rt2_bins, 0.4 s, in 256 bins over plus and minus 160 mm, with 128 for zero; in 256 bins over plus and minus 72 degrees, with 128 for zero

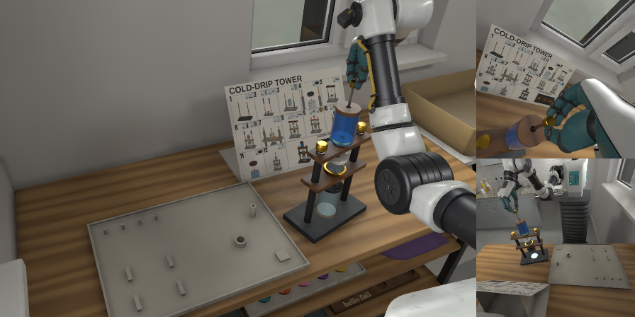R 660 -240 421, 2 1 -100, 98 -20 2, 9, tips 15 33 124, 23 61 125, 7 54 125, -10 43 56, -22 42 51. Base. Camera -89 259 825, 77 -23 -60, -27 -96 4

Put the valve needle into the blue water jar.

0 128 128 108 128 128 128 255 128 128 128 128 128 128 128 128 128 128 128 128 128 128 128 128 128 128
